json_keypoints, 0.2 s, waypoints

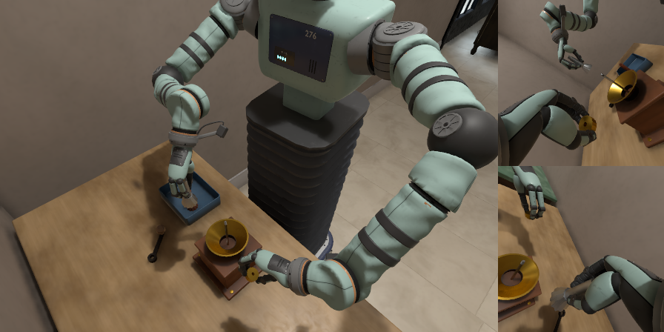R 486 -6 1097, 0 -1 -100, 92 38 0, 8, tips 13 25 104, 20 46 106, 6 46 105. L 515 228 1034, 25 -38 -89, -16 89 -42, 20, tips 13 -22 104, 20 -55 105, 5 -53 105. Base. Camera 729 417 1653, -52 -47 -72, -66 75 -1
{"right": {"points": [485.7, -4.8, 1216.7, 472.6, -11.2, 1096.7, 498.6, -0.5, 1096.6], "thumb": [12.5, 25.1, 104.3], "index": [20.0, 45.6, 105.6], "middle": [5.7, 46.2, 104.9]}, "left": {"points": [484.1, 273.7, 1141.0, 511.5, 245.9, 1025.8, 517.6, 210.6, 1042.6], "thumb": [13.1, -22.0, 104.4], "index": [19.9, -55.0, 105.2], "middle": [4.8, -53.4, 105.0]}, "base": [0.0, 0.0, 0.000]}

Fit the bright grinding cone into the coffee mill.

{"right": {"points": [470.8, 41.6, 1226.4, 462.2, 36.7, 1106.4, 479.9, 46.1, 1106.4], "thumb": [14.4, 40.9, 99.2], "index": [17.8, 37.2, 102.4], "middle": [4.7, 39.9, 101.9]}, "left": {"points": [483.6, 273.3, 1141.4, 512.4, 238.7, 1029.5, 516.2, 217.1, 1039.8], "thumb": [14.8, -41.5, 98.3], "index": [17.8, -42.1, 100.7], "middle": [4.8, -45.5, 101.9]}, "base": [0.4, -0.3, -0.001]}
